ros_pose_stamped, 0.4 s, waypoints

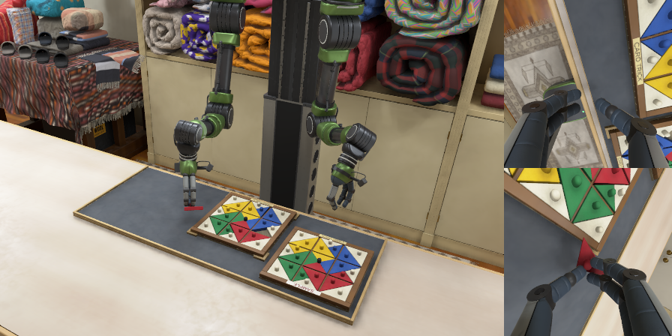R 580 -76 986, 46 32 -83, 63 54 56, 2, tips 0 -11 145, 12 12 147, -12 5 145. L 351 371 997, 0 0 -100, 93 -36 0, 20, tips 0 19 145, 12 -18 146, -12 -18 146. Base. Camera 1616 678 1809, -79 -40 -48, -46 89 3
right_pose: {position: {x: 0.5796, y: -0.0764, z: 0.9857}, orientation: {x: 0.409, y: 0.864, z: 0.253, w: 0.146}}
right_gripper: {position: 0.0023}
right_thumb: {thumb_x: 0.0000, thumb_y: -0.0112, thumb_z: 0.1450}
right_index: {index_x: 0.0115, index_y: 0.0117, index_z: 0.1471}
right_middle: {middle_x: -0.0115, middle_y: 0.0048, middle_z: 0.1448}
left_pose: {position: {x: 0.3509, y: 0.3712, z: 0.9966}, orientation: {x: -0.824, y: -0.567, z: -0.001, w: 0.001}}
left_gripper: {position: 0.0203}
left_thumb: {thumb_x: 0.0000, thumb_y: 0.0194, thumb_z: 0.1453}
left_index: {index_x: 0.0115, index_y: -0.0182, index_z: 0.1463}
left_middle: {middle_x: -0.0115, middle_y: -0.0179, middle_z: 0.1464}
base: {forward: 0.0000, left: 0.0000, turn_left: 0.000}

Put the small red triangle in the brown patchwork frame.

right_pose: {position: {x: 0.5518, y: 0.0627, z: 0.9866}, orientation: {x: 0.654, y: 0.705, z: 0.217, w: 0.166}}
right_gripper: {position: 0.0000}
right_thumb: {thumb_x: 0.0000, thumb_y: -0.0082, thumb_z: 0.1440}
right_index: {index_x: 0.0115, index_y: 0.0055, index_z: 0.1449}
right_middle: {middle_x: -0.0115, middle_y: 0.0048, middle_z: 0.1447}
left_pose: {position: {x: 0.3510, y: 0.3714, z: 0.9964}, orientation: {x: -0.824, y: -0.567, z: -0.002, w: 0.001}}
left_gripper: {position: 0.0202}
left_thumb: {thumb_x: 0.0000, thumb_y: 0.0193, thumb_z: 0.1453}
left_index: {index_x: 0.0115, index_y: -0.0183, index_z: 0.1462}
left_middle: {middle_x: -0.0115, middle_y: -0.0172, middle_z: 0.1463}
base: {forward: 0.0002, left: 0.0000, turn_left: 0.000}
